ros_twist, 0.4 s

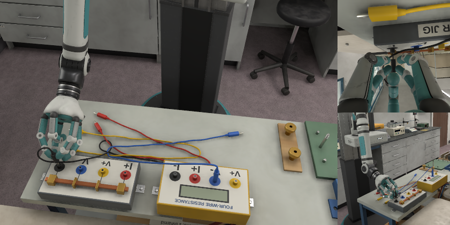R 734 -132 87, 87 19 -45, 27 59 76, 23, tips 0 -26 146, 25 -8 147, 8 7 145, 12 -17 93, -10 -6 145. Base. Camera 1047 287 739, -63 -22 -75, -34 94 1

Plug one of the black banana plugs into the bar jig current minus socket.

twist: {linear: {x: -0.001, y: 0.003, z: -0.024}, angular: {x: 0.00, y: 0.00, z: 0.00}}
gripper: {position: 0.020}
thumb: {thumb_x: 0.000, thumb_y: 0.000, thumb_z: 0.000}
index: {index_x: 0.000, index_y: 0.000, index_z: 0.000}
middle: {middle_x: 0.000, middle_y: 0.000, middle_z: 0.000}
ring: {ring_x: 0.000, ring_y: 0.000, ring_z: 0.000}
little: {little_x: 0.000, little_y: 0.000, little_z: 0.000}
cmd_vel: {linear: {x: 0.000, y: 0.000}, angular: {z: 0.000}}
